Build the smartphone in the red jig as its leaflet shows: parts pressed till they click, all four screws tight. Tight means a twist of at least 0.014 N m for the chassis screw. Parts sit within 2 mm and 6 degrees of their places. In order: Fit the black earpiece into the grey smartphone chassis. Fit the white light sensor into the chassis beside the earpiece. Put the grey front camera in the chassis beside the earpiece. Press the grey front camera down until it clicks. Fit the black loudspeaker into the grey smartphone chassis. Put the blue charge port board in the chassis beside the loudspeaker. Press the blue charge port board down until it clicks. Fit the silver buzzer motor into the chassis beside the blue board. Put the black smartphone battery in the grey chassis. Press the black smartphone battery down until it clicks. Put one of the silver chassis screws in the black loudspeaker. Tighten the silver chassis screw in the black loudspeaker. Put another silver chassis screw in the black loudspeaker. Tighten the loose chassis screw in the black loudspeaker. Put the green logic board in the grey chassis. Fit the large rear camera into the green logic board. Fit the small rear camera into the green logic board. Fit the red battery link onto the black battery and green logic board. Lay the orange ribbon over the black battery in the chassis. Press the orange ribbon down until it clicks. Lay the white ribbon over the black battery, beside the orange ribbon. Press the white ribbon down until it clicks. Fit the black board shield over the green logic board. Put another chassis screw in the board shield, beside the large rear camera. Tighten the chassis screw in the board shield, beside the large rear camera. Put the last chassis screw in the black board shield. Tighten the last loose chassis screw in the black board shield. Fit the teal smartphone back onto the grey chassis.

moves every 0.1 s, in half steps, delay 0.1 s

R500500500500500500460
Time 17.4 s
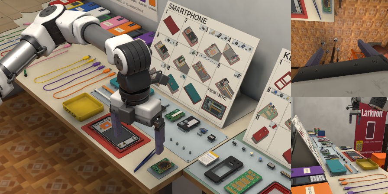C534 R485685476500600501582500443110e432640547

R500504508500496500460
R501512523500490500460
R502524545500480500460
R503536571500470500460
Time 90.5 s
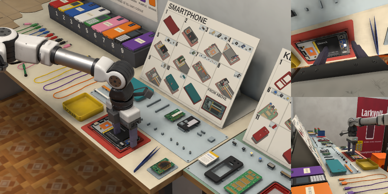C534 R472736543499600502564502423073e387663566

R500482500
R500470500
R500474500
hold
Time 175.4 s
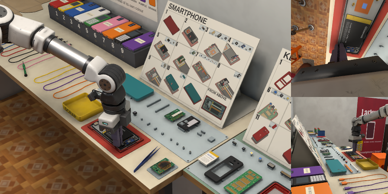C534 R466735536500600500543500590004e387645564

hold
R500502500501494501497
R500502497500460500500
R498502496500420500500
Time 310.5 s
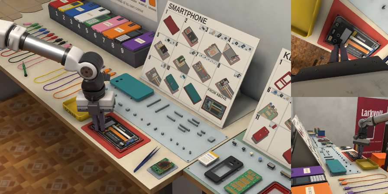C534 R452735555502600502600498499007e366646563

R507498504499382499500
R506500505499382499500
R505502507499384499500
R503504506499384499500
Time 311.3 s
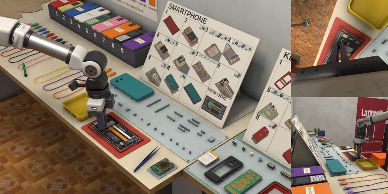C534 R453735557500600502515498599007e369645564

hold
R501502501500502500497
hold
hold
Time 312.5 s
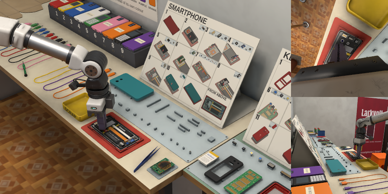C534 R453735557501600502524498597003e369645564

R497504494501616501500
R494504495501620501500
R494504495501620501500
R493504496501618501500
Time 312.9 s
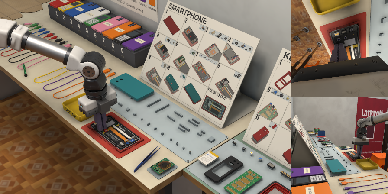C534 R453735556502600502586497552003e367646564

R493504499501618501500
R493504499501618501500
R493504502501620501500
R494504500500596500500
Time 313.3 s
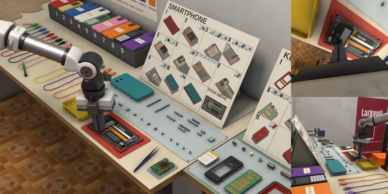C534 R451735555502600501597498474003e365647563

R497504500500552500500
hold
hold
R501504499500500500510
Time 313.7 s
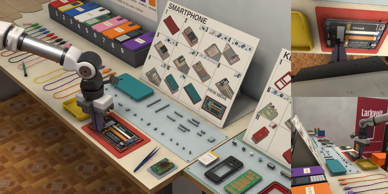C534 R450735556502600501583499444003e364648563

R501502499500500500505
hold
R500502500
R499502501499492499497
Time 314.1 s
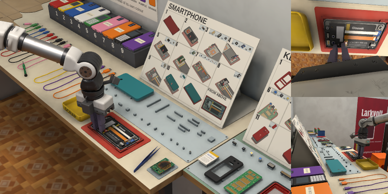C534 R451735555502600501583499444008e364647563

R503502500499456499500
R507500498497414500500
R507500498497388500500
R507498498499382499500
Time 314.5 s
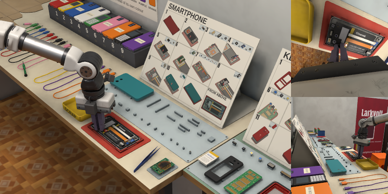C534 R451735555502600501598498479010e365647563

R507498501499382499500
R507498504499384499500
R506498505499382499500
R506500505499382499500
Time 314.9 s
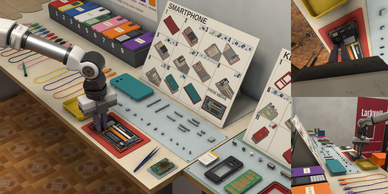C534 R453735556502600502582498557010e367646563

R505502507499384499503
R502506507497392500500
R500504506499428501500
R501502501500468500497
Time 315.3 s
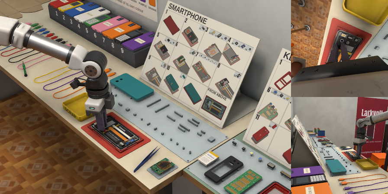C534 R453735557500600502520498598012e369644563

R503502500501494499497
hold
hold
R500502500500502500503
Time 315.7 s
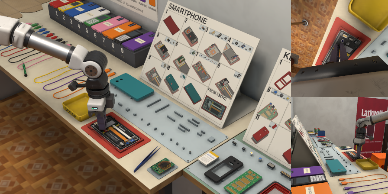C534 R454735557500600502513498599010e369644563

hold
hold
R499502501500500500497
hold
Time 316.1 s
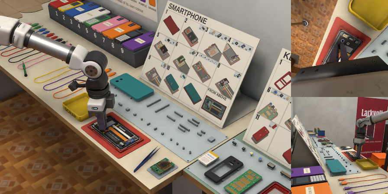C534 R454735557500600502514498599003e369644563

hold
hold
R500502500500508500500
R499502499500544500507
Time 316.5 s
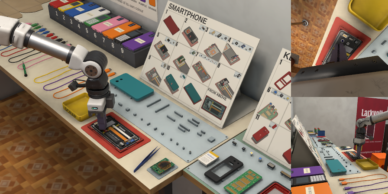C534 R454735557501600502514498599003e369644563

R497502494501586501500
R495504493501612501500
R495504493501618501500
R494504495501618501500
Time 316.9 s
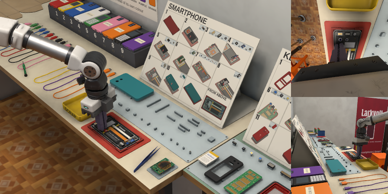C534 R453735556501600502566498575003e368645563

R493504496501618501500
R491504498501618501500
R491504498501618501500
R492504500501618501500
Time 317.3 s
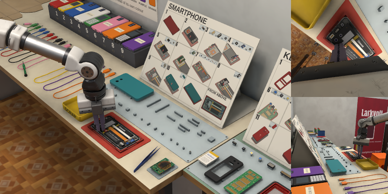C534 R452735555502600501600498504003e366646563

R493504502501610501500
R496504502500574500500
hold
hold
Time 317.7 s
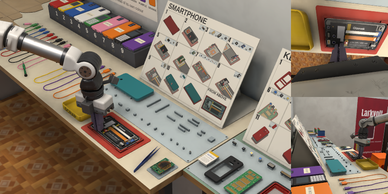C534 R450735555502600501583498445003e364647563

hold
R500502500500500500510
R501502499500500500505
hold
R500502500
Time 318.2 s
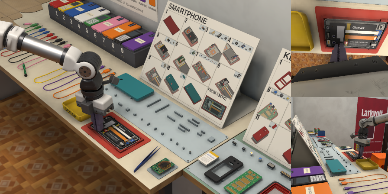C534 R450735555502600501583498444009e364647563

R501502501500476500497
R506502500499432499500
R507500498499398499500
R508498497497384500500
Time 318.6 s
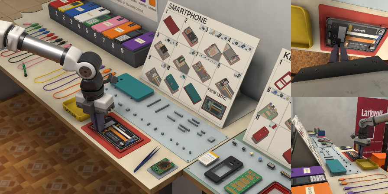C534 R451735556502600501595498469010e365646563

R508498500497382500500
R509498502499382499500e509500502
R506498505500382497500
R506498505499382499500
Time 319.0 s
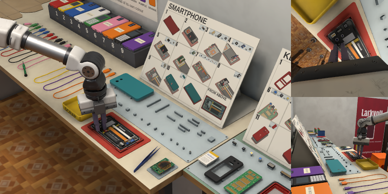C534 R452735555501600502592498539010e367646563

R505502507499382499503
R505504507499384499500
R503504506499408499500
R502502504500450500497
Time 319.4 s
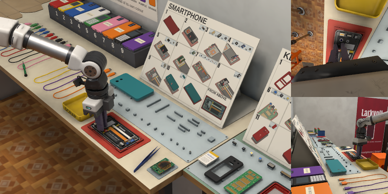C534 R453735557501600502535498594010e369645564

hold
R500502500500498500497
hold
hold
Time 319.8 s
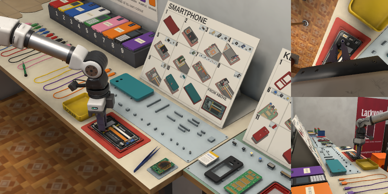C534 R453735557500600502513498599006e369645564

R500502500500502500503
hold
R500502500
hold
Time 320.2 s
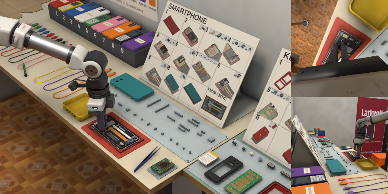C534 R453735557500600501514499599010e369645564

hold
hold
hold
R499502501501500499497
hold
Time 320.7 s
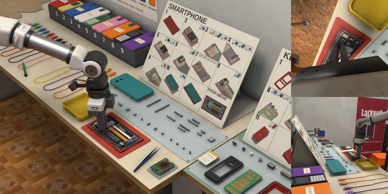C534 R453735557500600501514499599007e369645564

hold
hold
hold
hold
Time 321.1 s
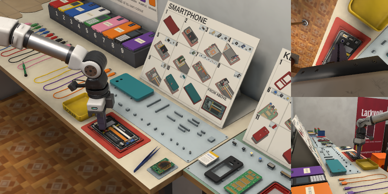C534 R453735557501600502514498599003e369645564

R499502499500524503500
R498502496501566501500
R497502494501602501500
R495502493501616501500
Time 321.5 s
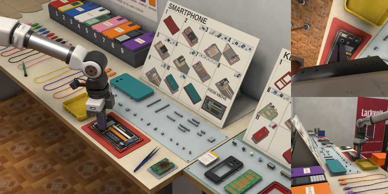C534 R453735557501600502532498595003e369645564

R494504495501618501500
R493504496501618501500
R493504496501620501500
R491504498501620501500
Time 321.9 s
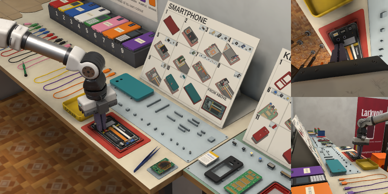C534 R452735556502600502590497543003e367646564

R493504499501618501500
R492504500501618501500
R494504500501594501500
R497504500500552500500
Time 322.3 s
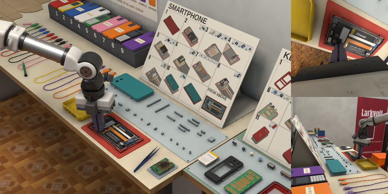C534 R451735555502600501593498464003e365647563

hold
hold
hold
R500502500499500501505
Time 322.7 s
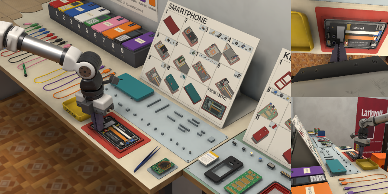C534 R450735556503600501583498444003e364647563

hold
hold
hold
R501502499500476500500
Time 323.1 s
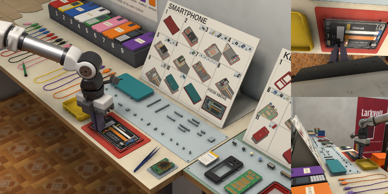C534 R451735556502600501583499444006e364647563

R504502498499432499500
R507500498499398499500
R507498498499384499500
R508498500499382499500
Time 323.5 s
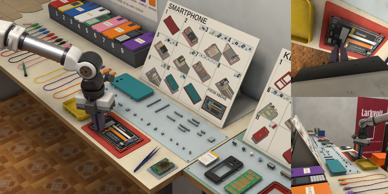C534 R451735555502600501599498489007e366646563

R509498502499382499500
R507498504499382499500
R506498505499382499500
R503500506499384499500
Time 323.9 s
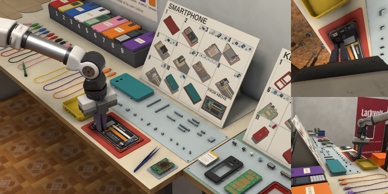C534 R453734556501600502576498565007e368645563

R502504507499384499500
R502506507499406499500
R502504504500450500500
R501502501500484500500
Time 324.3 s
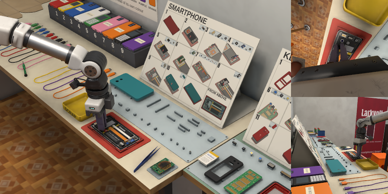C534 R453735557501600502520498598007e369644563

hold
hold
R501502501500502500497
hold
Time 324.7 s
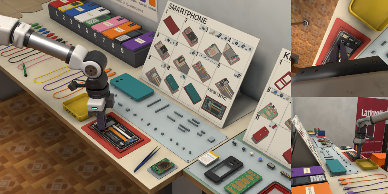C534 R453735557500600502513498599007e369644563

hold
hold
hold
hold
hold
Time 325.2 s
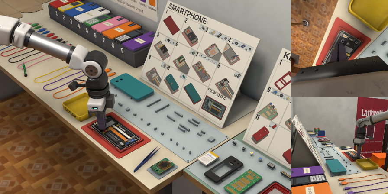C534 R453735557500600502514498599003e369644563

R500502500500500500507
R500502500501508499500
R500502497501546499500
R500502494500588500500
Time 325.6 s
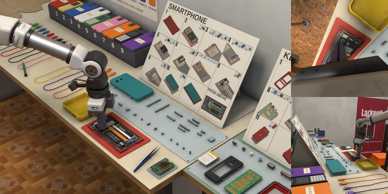C534 R453735557500600502515498599003e369644563

R498502493501612501500
R497502494501618501500
R495502493501620501500
R494504495501620501500
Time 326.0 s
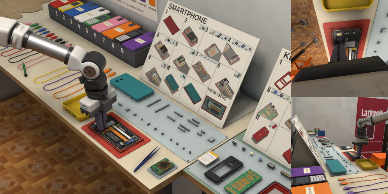C534 R453735556501600502580498560003e367645563

R493504496501618501500
R494504497500618500500
R493502499500618500500
R494504500500612500500
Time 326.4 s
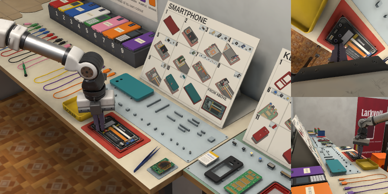C534 R452735556502600502600498494003e366646563

R496504499501574501500
hold
R501504499500506500500
hold
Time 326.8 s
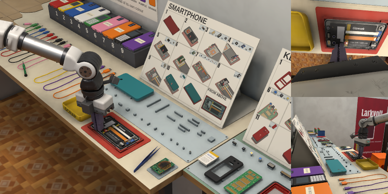C534 R451735556502600501583499444003e364647563

hold
R501502499499500499510
R501502499499500499505
hold
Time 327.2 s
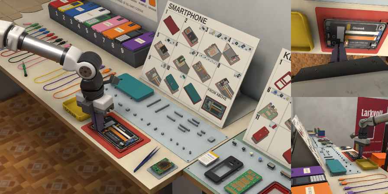C534 R451735556502600501583499444003e364647563

hold
R503502497499474501500
R504502498497432500500
R507500498499398499500
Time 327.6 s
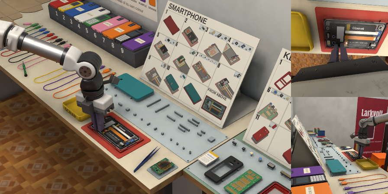C534 R451735556502600501588499453007e365646563

R507498498499384499500
R507498498499382499500e510498501
R507498504499382499500
R506498505499382499500
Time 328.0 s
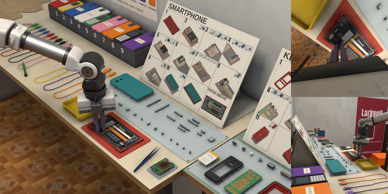C534 R452735555502600502596498530007e367646563

R506498505499382499500
R506500505499384499500
R505504507499384499500
R502506507499408499500
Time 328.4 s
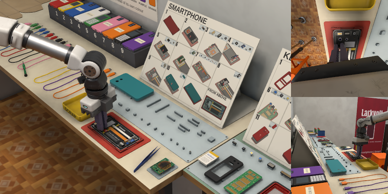C534 R453734556501600502553498585007e368644563

R499504504500450500500
R499502501500484500500
hold
hold
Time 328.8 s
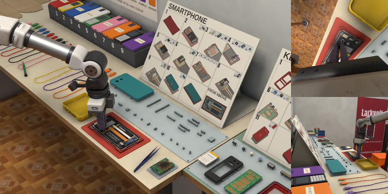C534 R453735557500600502514498599007e369644563

R500502500500502500497
hold
hold
hold
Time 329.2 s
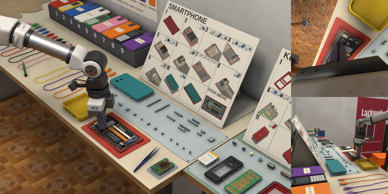C534 R453735557500600502514498599003e369644563

hold
hold
R500502500500524500507
R500502497500566500500
R498502493501602501500
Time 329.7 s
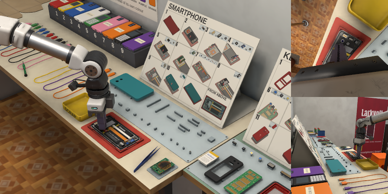C534 R453735557500600502519498598003e369644563

R497502494503616500500
R495502493501618501500
R494502495501618501500
R493502496501618501500
